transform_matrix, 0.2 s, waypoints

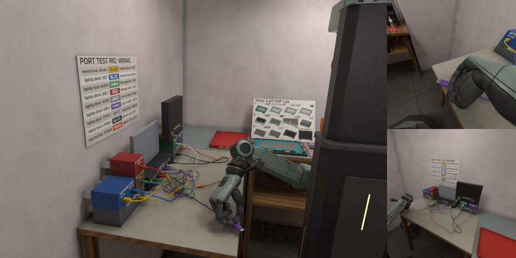R -144 352 17, -27 -33 -90, -66 74 -7, 0, tips 22 46 129, 25 64 131, 8 53 77, -13 50 70. Base. Camera -871 313 545, 94 23 -27, 24 -97 1
matrix: -0.696 -0.665 -0.271 -0.144 -0.583 0.744 -0.328 0.352 0.420 -0.070 -0.905 0.017; gripper: 0.000; thumb: 0.022 0.046 0.129; index: 0.025 0.064 0.131; middle: 0.008 0.053 0.077; ring: -0.013 0.050 0.070
base: 0.000 0.000 0.000

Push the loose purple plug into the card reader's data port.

matrix: -0.701 -0.657 -0.276 -0.144 -0.576 0.751 -0.324 0.351 0.420 -0.068 -0.905 0.034; thumb: 0.022 0.050 0.127; index: 0.026 0.059 0.128; middle: 0.008 0.054 0.076; ring: -0.013 0.051 0.068
